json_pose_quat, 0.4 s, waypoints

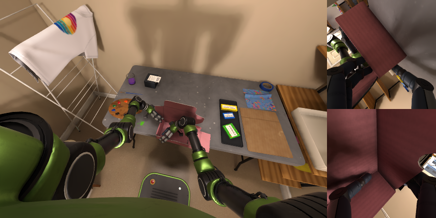R 424 89 795, -50 63 -59, -79 -5 61, 65, tips 0 -31 144, 12 53 146, -12 49 147. L 553 121 819, -37 -90 -25, 67 -7 -74, 49, tips 0 31 145, 12 -43 146, -12 -27 146. Base. Camera 100 15 1650, 54 12 -83, 21 -98 0
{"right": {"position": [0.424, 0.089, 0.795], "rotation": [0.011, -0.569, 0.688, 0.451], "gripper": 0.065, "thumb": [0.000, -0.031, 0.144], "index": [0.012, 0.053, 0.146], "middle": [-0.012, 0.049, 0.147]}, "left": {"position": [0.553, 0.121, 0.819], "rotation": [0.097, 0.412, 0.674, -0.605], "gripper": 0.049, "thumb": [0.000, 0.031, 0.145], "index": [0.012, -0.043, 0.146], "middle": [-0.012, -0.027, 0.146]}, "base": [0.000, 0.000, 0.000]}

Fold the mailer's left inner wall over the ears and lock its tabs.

{"right": {"position": [0.425, 0.088, 0.790], "rotation": [0.009, -0.566, 0.691, 0.449], "gripper": 0.093, "thumb": [0.000, -0.067, 0.143], "index": [0.012, 0.045, 0.146], "middle": [-0.012, 0.045, 0.147]}, "left": {"position": [0.548, 0.120, 0.812], "rotation": [0.100, 0.417, 0.674, -0.602], "gripper": 0.034, "thumb": [0.000, 0.029, 0.144], "index": [0.012, -0.027, 0.146]}}
